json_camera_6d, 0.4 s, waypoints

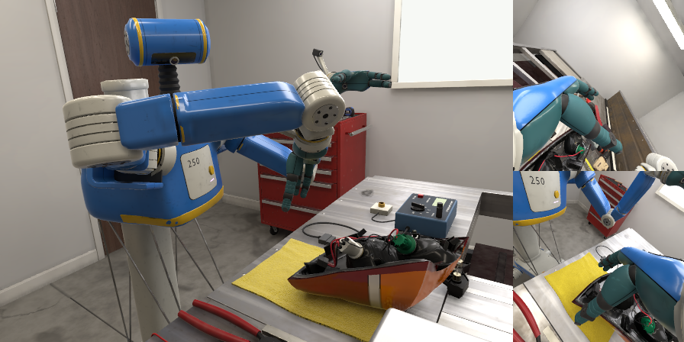R 73 53 687, -21 95 25, 32 -18 93, 96, tips 15 -11 123, 21 105 124, 4 106 125. L 247 -216 814, -17 28 -95, -98 -5 17, 96, tips 15 11 123, 21 -106 124, 4 -106 125. Base. Camera 489, -6 -96 -27
{"right": {"position": [0.073, 0.053, 0.687], "rotation": [-0.925, -0.271, 0.265, 0.319, -0.178, 0.931], "gripper": 0.096, "thumb": [0.015, -0.011, 0.123], "index": [0.021, 0.105, 0.124], "middle": [0.004, 0.106, 0.125]}, "left": {"position": [0.247, -0.216, 0.814], "rotation": [0.001, -0.960, -0.281, -0.985, -0.049, 0.167], "gripper": 0.096, "thumb": [0.015, 0.011, 0.123], "index": [0.021, -0.106, 0.124], "middle": [0.004, -0.106, 0.125]}, "base": [0.000, 0.000, 0.000]}

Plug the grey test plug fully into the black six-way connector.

{"right": {"position": [0.083, 0.061, 0.686], "rotation": [-0.925, -0.272, 0.265, 0.319, -0.178, 0.931], "gripper": 0.095, "thumb": [0.015, -0.008, 0.124], "index": [0.021, 0.101, 0.125], "middle": [0.004, 0.101, 0.125]}, "left": {"position": [0.243, -0.143, 0.835], "rotation": [-0.327, -0.750, -0.575, -0.932, 0.153, 0.329], "gripper": 0.094, "thumb": [0.015, 0.007, 0.124], "index": [0.021, -0.101, 0.125], "middle": [0.004, -0.100, 0.125]}, "base": [0.000, 0.000, 0.000]}
